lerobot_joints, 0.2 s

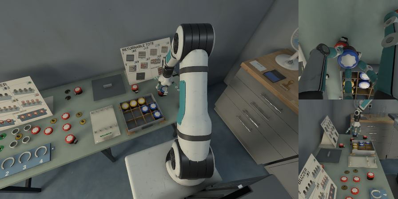R joints 17 41 102 1 33 -147, 591 -159 907, 6 -1 -100, -63 78 -5, 51, tips 0 -33 147, 106 -35 135, 20 27 147, -20 27 147, -106 -35 134. Torso joints 752. Base. Camera 11 162 1687, 54 -19 -82, -33 -95 0
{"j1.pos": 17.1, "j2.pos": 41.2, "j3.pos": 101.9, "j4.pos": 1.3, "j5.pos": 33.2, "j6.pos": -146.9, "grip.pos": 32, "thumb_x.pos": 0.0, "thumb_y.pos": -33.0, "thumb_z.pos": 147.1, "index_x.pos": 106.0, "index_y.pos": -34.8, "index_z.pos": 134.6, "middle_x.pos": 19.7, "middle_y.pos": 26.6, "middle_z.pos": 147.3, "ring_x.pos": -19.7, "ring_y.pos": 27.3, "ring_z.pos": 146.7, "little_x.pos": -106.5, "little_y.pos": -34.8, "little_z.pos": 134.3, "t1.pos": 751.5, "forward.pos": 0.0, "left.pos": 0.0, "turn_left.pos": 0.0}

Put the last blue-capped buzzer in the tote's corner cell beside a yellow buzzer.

{"j1.pos": 12.0, "j2.pos": 38.8, "j3.pos": 106.6, "j4.pos": 3.2, "j5.pos": 29.3, "j6.pos": -149.0, "grip.pos": 22, "thumb_x.pos": 0.0, "thumb_y.pos": -29.8, "thumb_z.pos": 146.9, "index_x.pos": 105.9, "index_y.pos": -34.9, "index_z.pos": 134.7, "middle_x.pos": 17.6, "middle_y.pos": 24.3, "middle_z.pos": 147.0, "ring_x.pos": -18.1, "ring_y.pos": 25.8, "ring_z.pos": 146.0, "little_x.pos": -106.2, "little_y.pos": -34.7, "little_z.pos": 134.5, "t1.pos": 751.5, "forward.pos": 0.0, "left.pos": 0.1, "turn_left.pos": 0.0}
